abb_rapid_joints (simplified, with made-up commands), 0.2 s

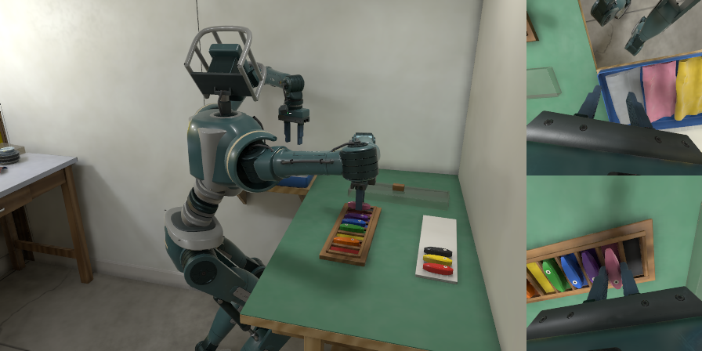R joints 113 60 -113 120 -82 82 -79, 388 -250 51, 0 -1 -100, 69 72 -1, 22. L joints 125 34 -95 120 -57 88 -69, 315 88 189, -1 -1 -100, -45 89 0, 45. Torso joints 265. Base. Camera -375 -1331 658, 34 87 -36, 93 -38 -3
T_ROB_R: MoveAbsJ [112.7,60.0,-113.0,120.1,-81.9,82.3,-79.2], v10, fine, tool0;
T_ROB_R: g_MoveTo 22.3;
T_ROB_L: MoveAbsJ [125.4,34.2,-95.1,120.3,-56.9,88.2,-68.8], v10, fine, tool0;
T_ROB_L: g_MoveTo 45.3;
Set_torso [264.7];
Set_base [0.0,0.0,0.0];

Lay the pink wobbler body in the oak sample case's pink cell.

T_ROB_R: MoveAbsJ [112.2,60.6,-113.1,120.5,-82.6,81.5,-79.7], v20, fine, tool0;
T_ROB_R: g_MoveTo 19.4;
Set_base [-0.1,0.1,0.0];
